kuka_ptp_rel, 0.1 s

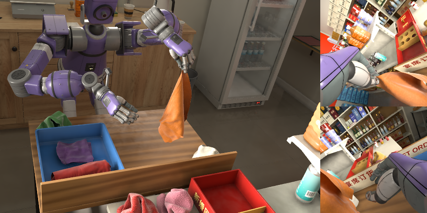R joints 100 36 -70 111 25 -48 129, 616 42 203, 29 87 -40, 95 -32 0, 28, tips 15 25 124, 21 68 126, 4 68 125, -13 68 122. L joints 147 23 -80 69 47 -110 44, 637 213 406, 3 44 -90, -90 -37 -21, 0, tips 15 -43 125, 21 -54 126, 4 -46 125, -12 -47 121. Torso joints 340. Base. Camera 1634 -404 927, -75 41 -52, 39 91 16

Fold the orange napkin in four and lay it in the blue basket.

R: PTP_REL {A1 -0.25, A2 -0.91, A3 0.17, A4 -0.83, A5 -1.25, A6 -1.02, A7 0.50}
R: GRIP(28.1)
L: PTP_REL {A1 -0.22, A2 -1.85, A3 -0.84, A4 -3.20, A5 -1.34, A6 0.28, A7 0.73}
